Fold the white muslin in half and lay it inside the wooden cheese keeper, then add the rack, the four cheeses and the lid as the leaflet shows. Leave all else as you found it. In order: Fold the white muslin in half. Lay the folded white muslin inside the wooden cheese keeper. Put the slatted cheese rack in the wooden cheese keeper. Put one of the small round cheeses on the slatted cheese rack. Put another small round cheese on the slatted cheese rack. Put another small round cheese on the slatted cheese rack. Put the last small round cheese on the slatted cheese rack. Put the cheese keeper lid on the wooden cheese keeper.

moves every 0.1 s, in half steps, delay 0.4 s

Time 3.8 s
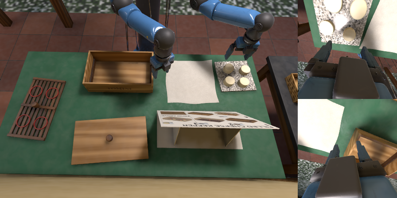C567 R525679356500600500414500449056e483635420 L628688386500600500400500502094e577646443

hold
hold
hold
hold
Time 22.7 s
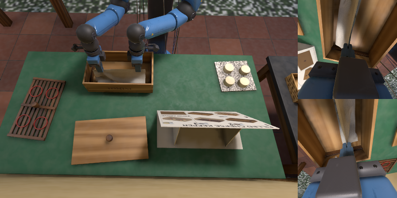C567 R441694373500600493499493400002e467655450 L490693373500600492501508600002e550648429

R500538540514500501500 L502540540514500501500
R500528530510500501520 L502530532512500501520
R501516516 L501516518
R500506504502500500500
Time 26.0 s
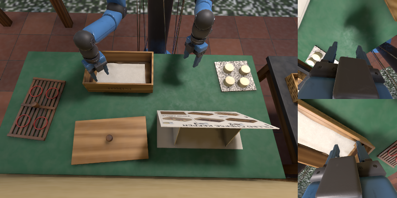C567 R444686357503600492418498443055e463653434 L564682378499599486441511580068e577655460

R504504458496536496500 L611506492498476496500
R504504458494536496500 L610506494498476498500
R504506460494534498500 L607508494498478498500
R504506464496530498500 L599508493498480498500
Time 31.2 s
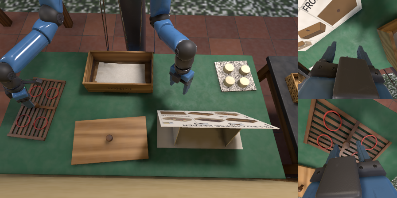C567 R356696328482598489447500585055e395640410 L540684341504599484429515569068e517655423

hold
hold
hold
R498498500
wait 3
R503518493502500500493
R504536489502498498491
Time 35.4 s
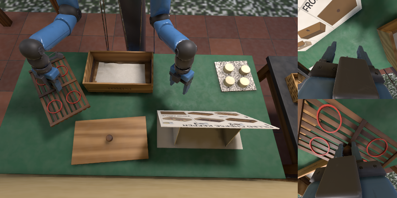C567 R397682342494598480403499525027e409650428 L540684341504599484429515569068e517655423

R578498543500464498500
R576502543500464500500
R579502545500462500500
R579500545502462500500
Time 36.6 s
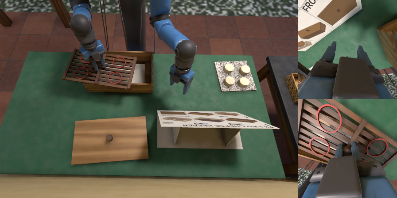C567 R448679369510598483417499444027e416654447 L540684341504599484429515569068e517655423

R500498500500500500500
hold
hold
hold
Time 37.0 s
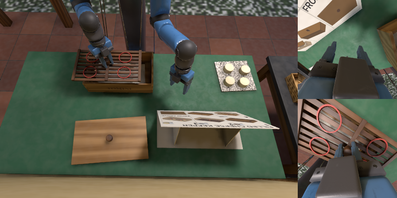C567 R454679372513598484423500436027e416655448 L541684341504599484429514569068e517655423

R521500504
R545502509
R553502511500502500500
R551502510
R536510507
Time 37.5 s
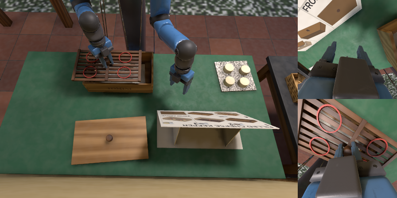C567 R454680372512598484423499437027e417654448 L540684341504599484429515569068e517655423

R519518504
R506520501
R500518500
R498516500
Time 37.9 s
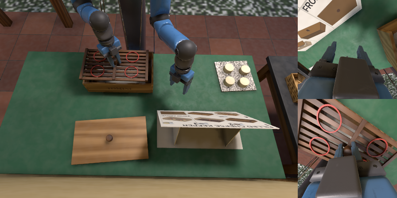C567 R465681374512598484422499437027e419654446 L541684341504599484429515569068e517655423

R500514502
R500508502
hold
hold
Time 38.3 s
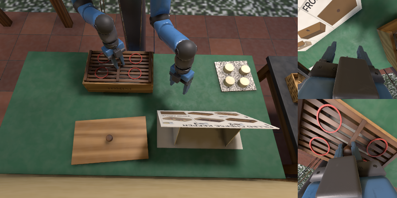C567 R466685374512598484422500437027e419654447 L540684341504599484429515569068e517655423

R500498500
R500502500
R500522500
R500542500
R500548500
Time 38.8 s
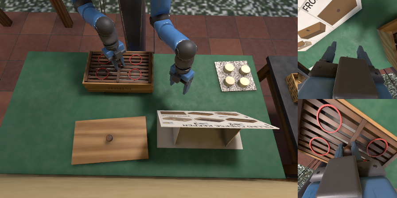C567 R466687374512598484422500437027e418654448 L540684341504599484429515569068e517655423

R500542502
R498534502
R498526500500500500520
R500512500
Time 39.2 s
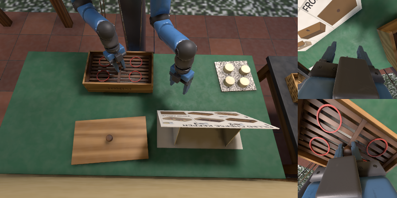C567 R467695374512598484422500437027e417655449 L540684341504599484429514569068e517655423

hold
hold
hold
hold
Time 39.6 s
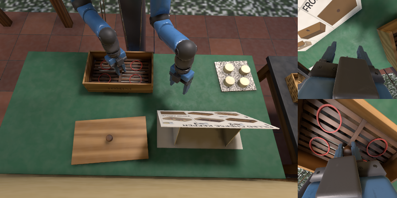C567 R466701374512598484422500437027e417655450 L540684341504599484429515569068e517655423

hold
hold
R500474500 L527496511500494502500
R498448500 L556492523500488502500
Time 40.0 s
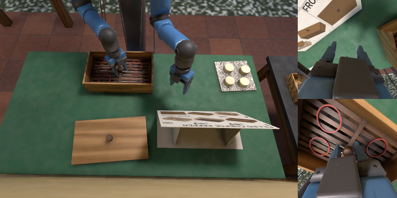C567 R467701374512598484422500437047e417655450 L540684341504599484429514569068e517655423

R490440502500504502500 L578492531500484502500
R477446505503506504500 L591492536501482504500
R447454509503508504500 L596494539501480504500
R419462513503510505500 L596498539503480504500
R403472516503510505500 L594500540503482504500
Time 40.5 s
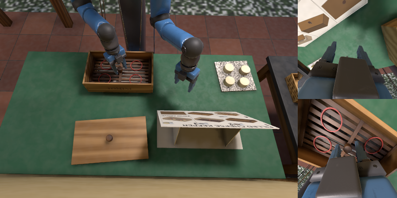C567 R466692374512598484421499438047e417655449 L551683345504599484424513563068e518655423

R399482517503508504504 L594502540501482504500
R397488515501506504500 L594506540501480504500
R397494515501504506506 L594508540501480504500
R397498515501502506500 L596508539503480505500
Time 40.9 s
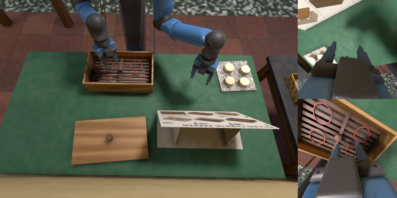C567 R450683377508599485417498444047e414655453 L572682354502599485415510552068e523654419

R397500515499502506500 L596510539503480505500
R397500515499504506500 L596510537501482506500
R395502516502504508503 L594510538501482506500
R395502516500504508500 L596512537501480506500
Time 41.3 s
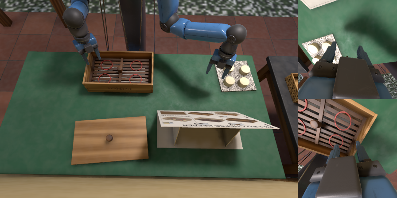C567 R427681380505599486416497446053e412655461 L593684363500599486408505538068e532653415

R395502516500504508500 L595516535501480504500
R395504516500504508500 L595520533498482500500
R397506513500504508500 L594524531498482498500
R401508514500504508500 L590528528498482498500
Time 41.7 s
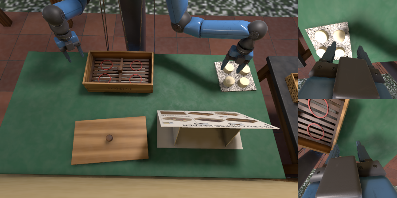C567 R405682384501599486414493449056e414655465 L614686371496599486403500525068e546649413

R409510513500504508500 L578532523497482496500
R429508511500504508500 L554534515497484496500
R446506507500504508500 L533532510498486498500
R470504504 L513520503
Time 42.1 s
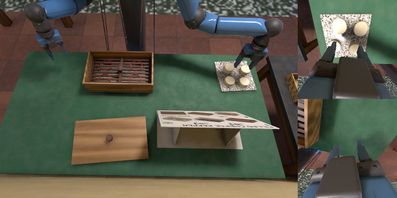C567 R383683387496599485413489451056e415655463 L634692378497599484401499511068e561642412

L504506499500496500500
hold
hold
L498500500
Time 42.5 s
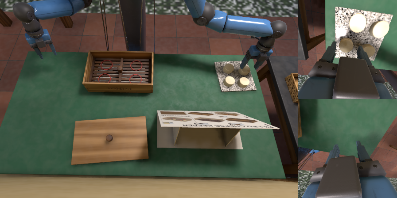C567 R371684389491599485413485453056e415655461 L643698380499598482400500502068e566639413

hold
hold
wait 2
L501522506500502498500
L500542508
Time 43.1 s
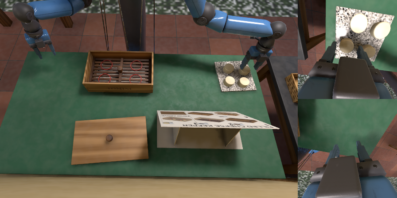C567 R371684389491598485413485453056e415655461 L643698380499598483400500501068e566639413

L499548506
L500540502
L500524500
hold
hold
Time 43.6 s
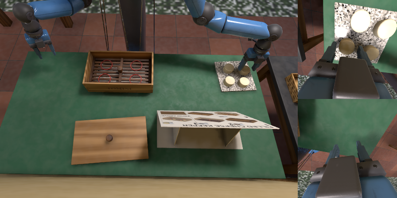C567 R371684389491598485413485453056e415655461 L643706381500598482400500502068e566639413

L500498500500500500480
hold
hold
hold
hold
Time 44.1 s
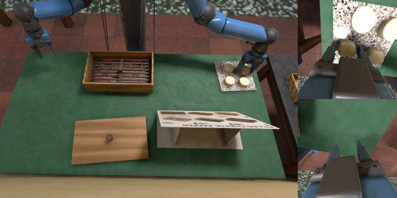C567 R371684389491598485413485453056e415655461 L643709381500598482400500502068e566639413

hold
hold
hold
L496480501
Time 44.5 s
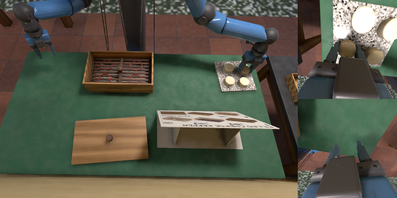C567 R371684389491598485413485453056e415655461 L643709381500598482400500502052e566639413

L485460499
L458454492502500500500
L430458488
L409466484504500501500
L400472482504500501500
L398478482504500501500
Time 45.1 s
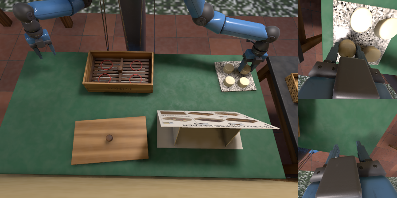C567 R371684389491598485413485453056e415655461 L640703381500598483400501502052e561642414

L398482480
L398482480502500502500
L398482480504500501500
L397482478504500499500
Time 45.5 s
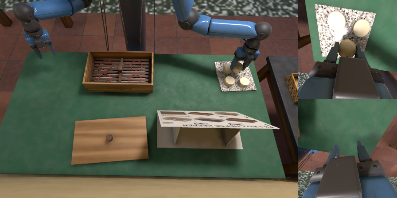C567 R371684389491598485413485453056e415655461 L620696378501599486400501501052e544650416

L397482476504500499500
L397484476502500500500
L399484478502500500500
L399484478502500500500
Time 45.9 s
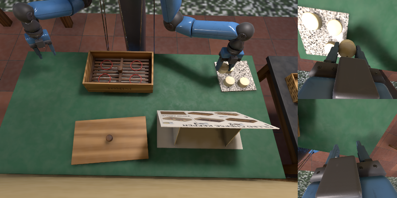C567 R371684389491598485413485453056e415655461 L598692373501599489400502501052e528654420

L397486476502500498500
L397488476502500498500
L397490476502500498500
L398492480
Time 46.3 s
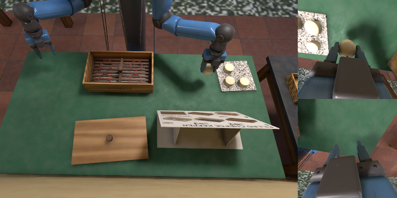C567 R371684389491598485413485453056e415655461 L576688369503600491400503501052e517655426

L397494485500500500500
L396494491500500500500
L394494500498502500500
L395492514496502501500
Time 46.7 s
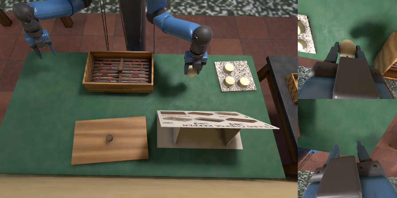C567 R371684389491598485413485453056e415655461 L553686364506600492400506501052e512655435

L397492525496500503500
L402492539495500505500
L406494548493500508500
L409494556493500508500
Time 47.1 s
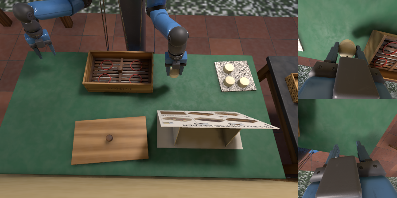C567 R371684389491598485413485453056e415655461 L530684363508599492400508501052e514654443

L414498559493500508500
L418504556495502507500
L423510551495502507500
L438516535497500507500
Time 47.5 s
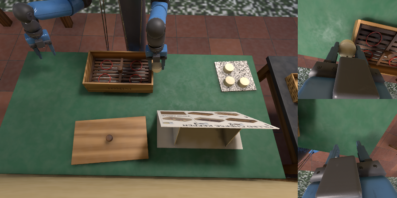C567 R371684389491598485413485453056e415655461 L509682372505599487400506501052e524650455

L453518520
L473512508
L490504502
hold
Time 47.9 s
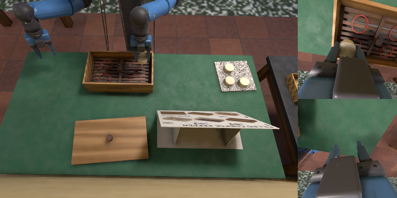C567 R371684389491598485413485453056e415655461 L492683384502598483400502501052e538648455

hold
hold
L495526503
L491552504
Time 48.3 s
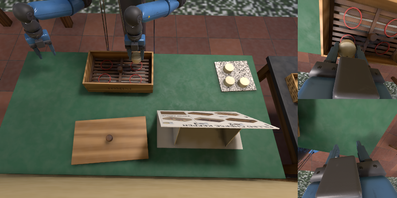C567 R371684389491598485413485453056e415655461 L488685385500599483400500501052e539648453

L493558504
L496550501
L498540500
L500530502500500500516
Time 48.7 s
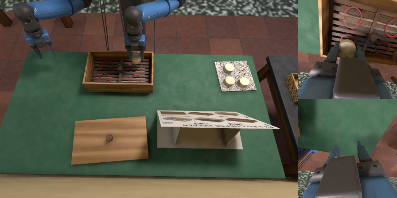C567 R371684389491598485413485453056e415655461 L487690386500599483400501501052e541648453

L500516502
hold
hold
hold
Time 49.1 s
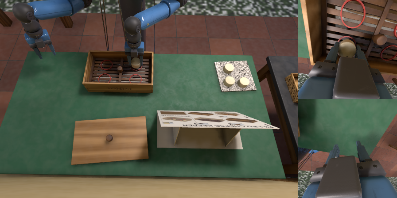C567 R371684389491598485413485453056e415655461 L486700386501599483400501501052e542647453

hold
hold
hold
L500472500
